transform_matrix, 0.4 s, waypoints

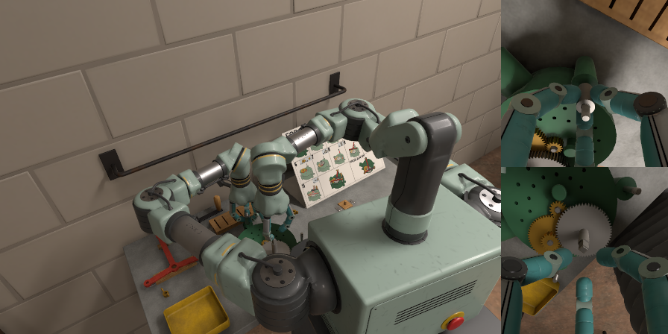R 336 124 198, 0 0 -100, -93 -36 0, 29, tips 0 -23 146, 20 11 146, -20 11 146. L 500 160 111, 0 0 -100, 92 -39 0, 12, tips 0 15 146, 11 -6 146, -13 -7 146. Base. Camera -255 320 876, 78 -20 -59, -32 -94 -10
right matrix: 0.364 -0.931 -0.004 0.336 -0.931 -0.364 0.004 0.124 -0.005 0.002 -1.000 0.198; gripper: 0.029; thumb: 0.000 -0.023 0.146; index: 0.020 0.011 0.146; middle: -0.020 0.011 0.146
left matrix: 0.394 0.919 -0.001 0.500 0.919 -0.394 -0.004 0.160 -0.004 0.001 -1.000 0.111; gripper: 0.012; thumb: 0.000 0.015 0.146; index: 0.011 -0.006 0.146; middle: -0.013 -0.007 0.146
base: 0.000 0.000 0.000

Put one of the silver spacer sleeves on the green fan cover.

right matrix: 0.373 -0.928 -0.002 0.335 -0.928 -0.373 0.005 0.124 -0.005 0.000 -1.000 0.198
left matrix: 0.390 0.921 0.006 0.500 0.921 -0.390 -0.007 0.159 -0.004 0.008 -1.000 0.102; gripper: 0.000; thumb: 0.000 0.008 0.143; index: 0.001 -0.001 0.140; middle: -0.003 -0.002 0.141
